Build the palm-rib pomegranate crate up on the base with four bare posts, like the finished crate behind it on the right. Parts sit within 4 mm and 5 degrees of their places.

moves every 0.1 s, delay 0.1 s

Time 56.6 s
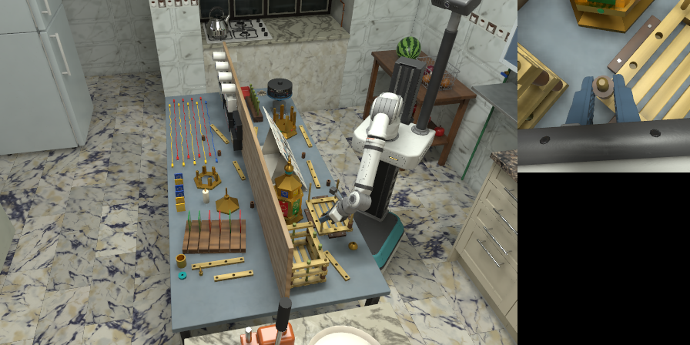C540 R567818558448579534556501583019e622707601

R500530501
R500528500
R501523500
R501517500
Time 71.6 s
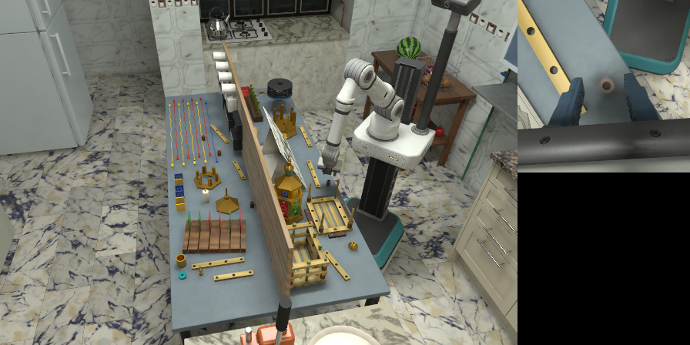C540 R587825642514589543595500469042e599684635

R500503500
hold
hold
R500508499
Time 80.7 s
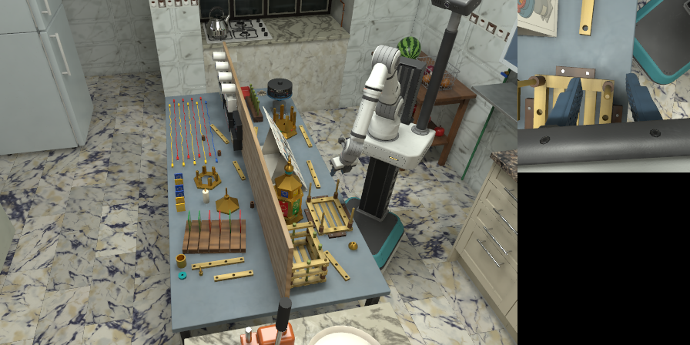C540 R589802620487592536594501533046e624669635

R475517558497507499500
R475521558497507499500
R476524556498507499500
R478528552498507500500
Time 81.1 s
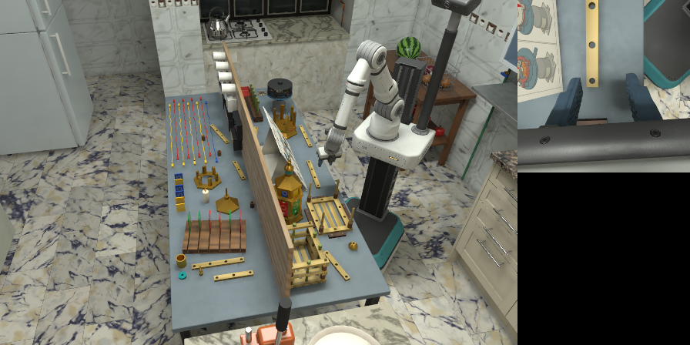C540 R578810645493594533597500522046e612669647

R481530543498505500500
R487532531498503500500
R492529518499502500500
R496523507
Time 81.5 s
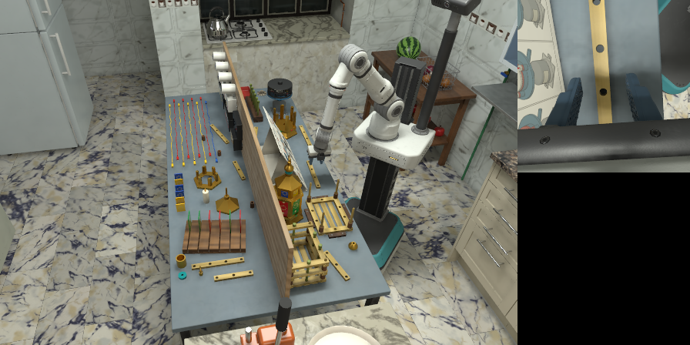C540 R571823661496595530599500516046e596676654

R499514502
hold
R500501500
hold
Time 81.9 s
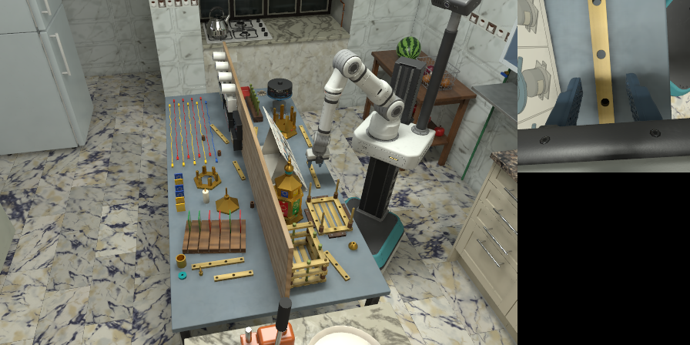C540 R570828662496595531599500515046e591682653

hold
R500508500
R500518500
R499524500
R499524500
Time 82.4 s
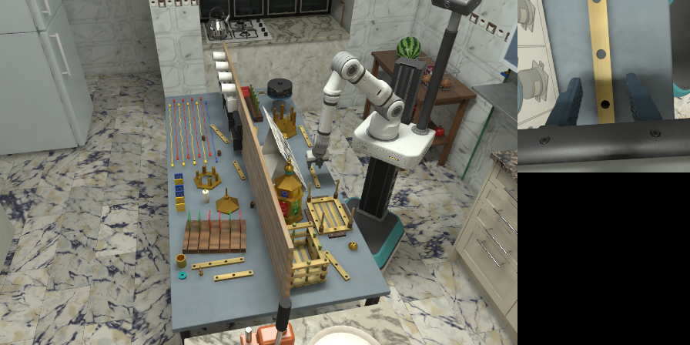C540 R570831662495595531599500515046e588685652

R500519500
R500512500
R500506499
hold
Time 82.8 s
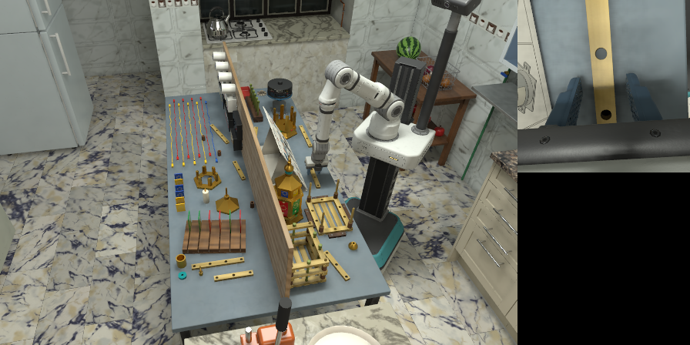C540 R570840662495595531599500515046e583692649

R500500500
R500499500500501500467
hold
hold
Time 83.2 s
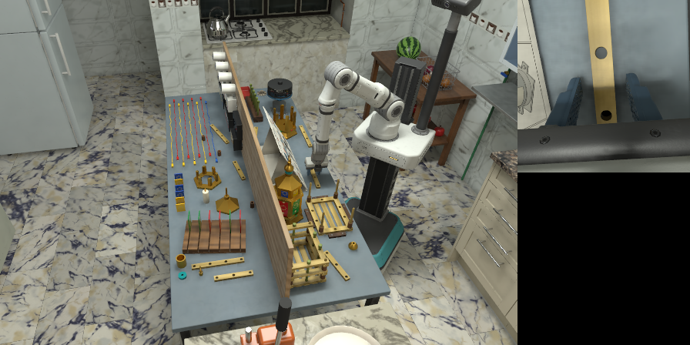C540 R570840662496595531599500515043e582693649

hold
hold
hold
hold
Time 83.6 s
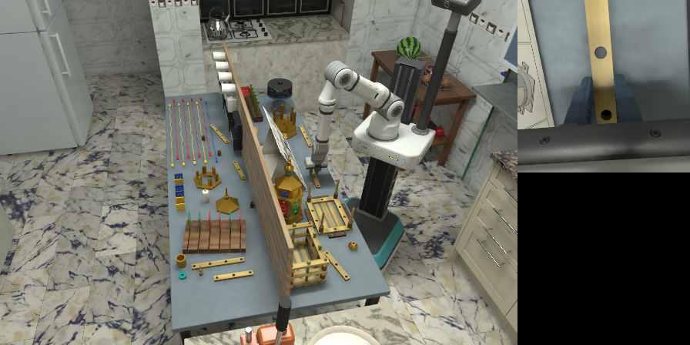C540 R570840662496595531599500514021e582693649

hold
R500489500
R500476499
R500465491
R499460481500499500500
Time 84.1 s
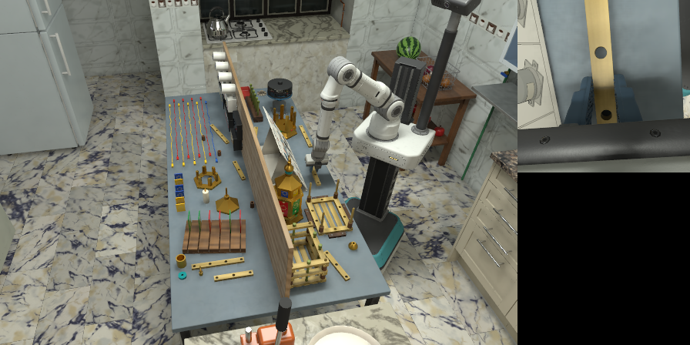C540 R570833661496595531599500514021e585688651

R498460466
R498463455500499500500
R498466447500499500500
R497469445500499500500
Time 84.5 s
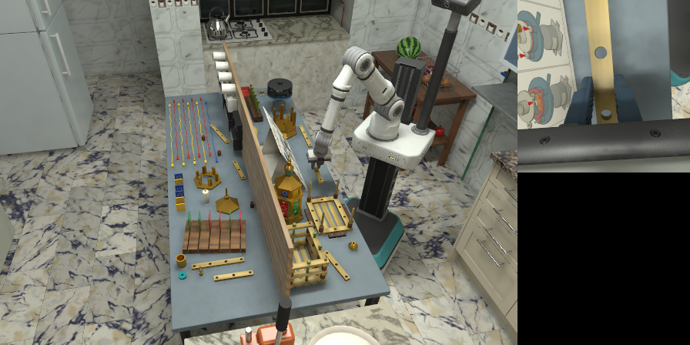C540 R569817645495595531599500516021e599676648

R497472444500499500500
R497473444
R495475442499499500500
R494477442
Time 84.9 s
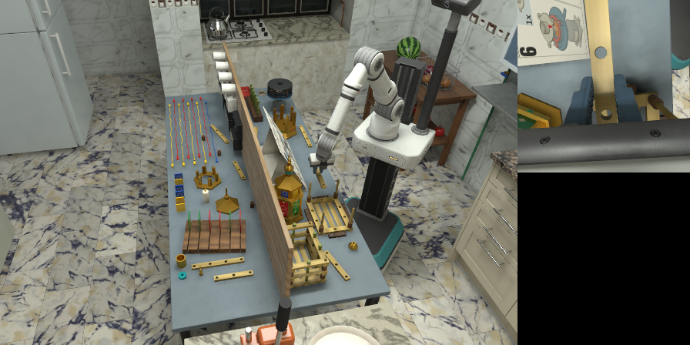C540 R568804621494595531599500517021e609673641

R493479442500499500500
R493482442
R493489447500499500500
R493497454
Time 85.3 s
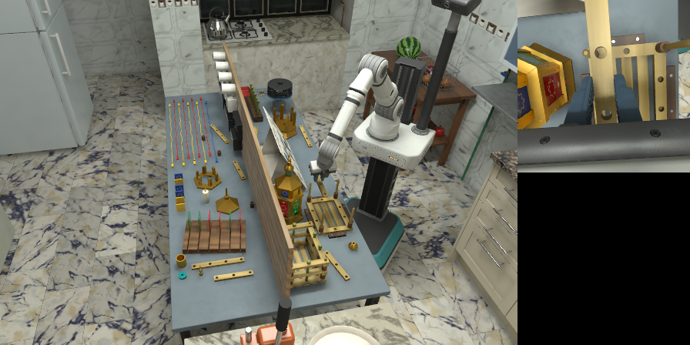C540 R566795596494595531598500518021e612677632

R494506466
R496514478
R498517489
R499514496
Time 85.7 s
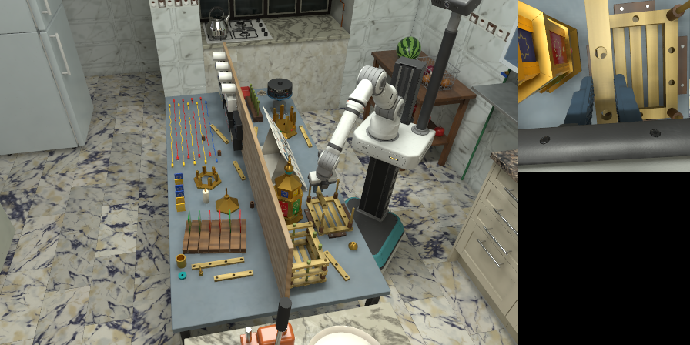C540 R564799583494595531598500519021e611685624

R500508500
hold
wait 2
R500501500
R500503501
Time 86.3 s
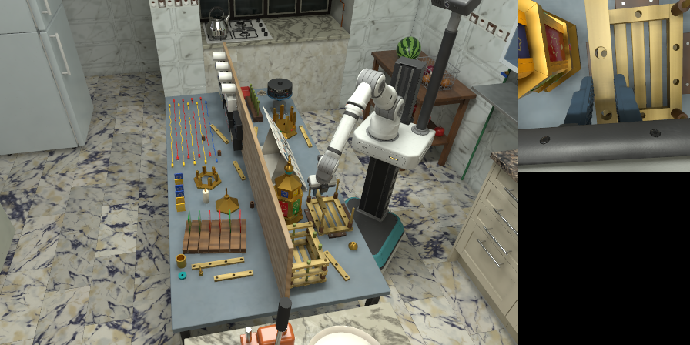C540 R564802582494595530598500519021e610688622

R500505501
R500505501
R500505501
R500505500
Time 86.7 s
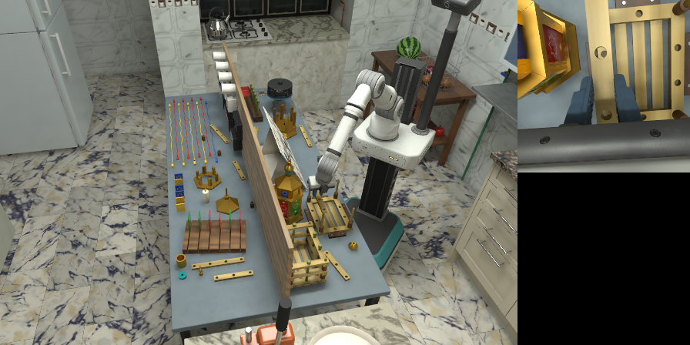C540 R564804582494595531598500519021e609688621

R500506500
R500506500
R500505500
R500504500
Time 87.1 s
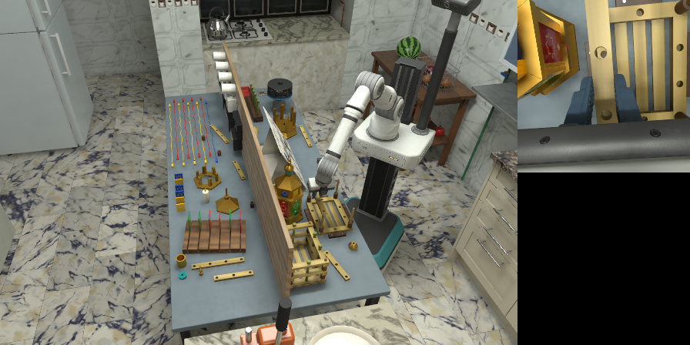C540 R564806583494595531598500519021e608690620

hold
hold
hold
hold
R500509500
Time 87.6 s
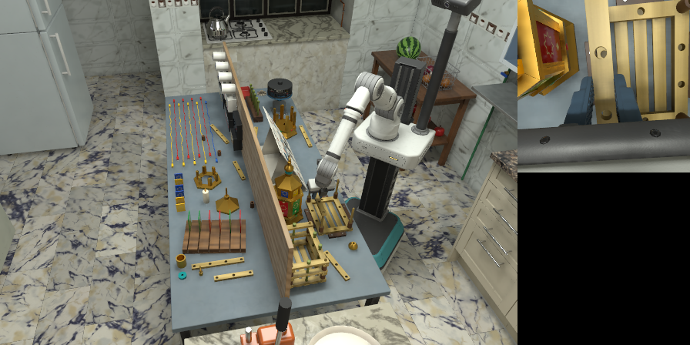C540 R564807582494595530598500519021e608690620

R500519500
R500526500
R500528500
R500528501
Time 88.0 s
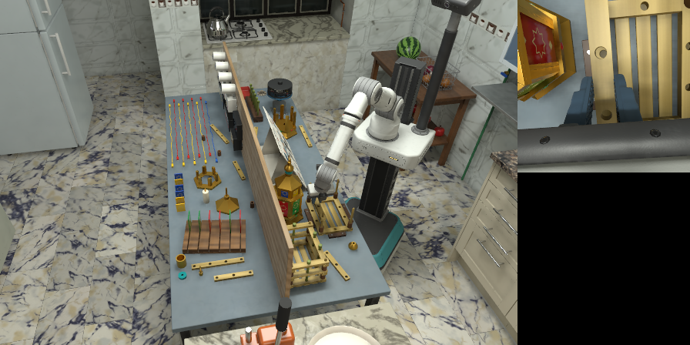C540 R564816582494595531598500519021e606694618

R500527500
R500522500
R500515500
R500507501499500500500
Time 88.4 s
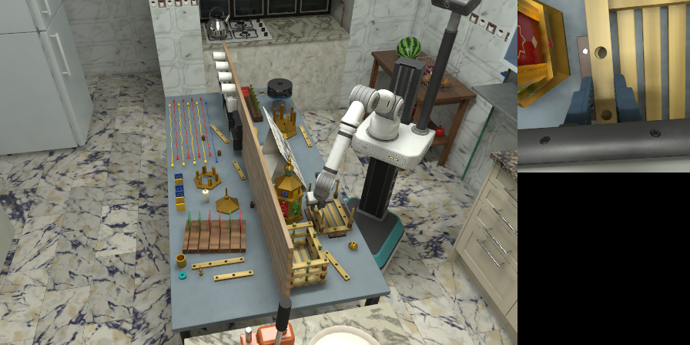C540 R563827582494595531598500519021e604702614

hold
hold
hold
R501500500500500500515
hold
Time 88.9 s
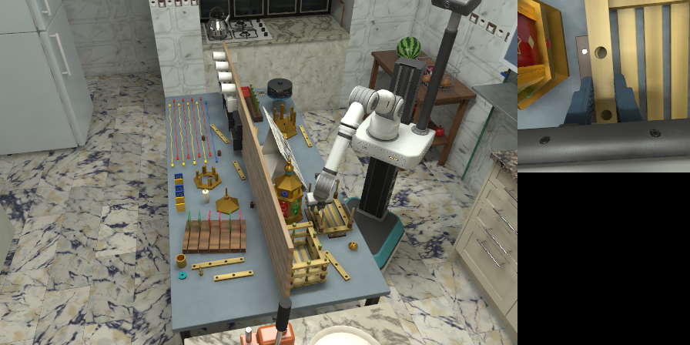C540 R563828582494595530598500519021e603703614

hold
hold
hold
hold
R500498500500500500510
